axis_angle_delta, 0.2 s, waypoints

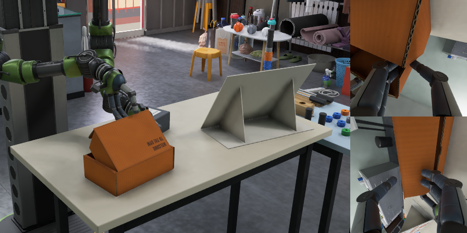R 525 48 983, 66 9 -75, -74 -9 -66, 50, tips 0 -33 145, 12 34 147, -12 33 147. L 544 117 900, 94 -30 -17, 28 95 -15, 0, tips 0 10 144, 12 -4 144, -12 -6 147. Base. Camera 1690 -741 1555, -71 60 -38, 63 77 3

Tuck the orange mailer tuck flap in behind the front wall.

right position: -0.7 -0.1 1.0; rotation: -0.17 0.98 -0.09 5.9; gripper: 5.1; thumb: 0.0 0.0 0.0; index: 0.0 0.0 0.0; middle: 0.0 0.3 0.1
left position: -0.2 -0.1 0.1; rotation: -0.58 0.81 0.11 0.9; gripper: 0.1; thumb: 0.0 -1.7 -0.8; index: 0.0 2.3 -1.6; middle: 0.0 1.5 -0.8
base: 0.0 0.0 0.0
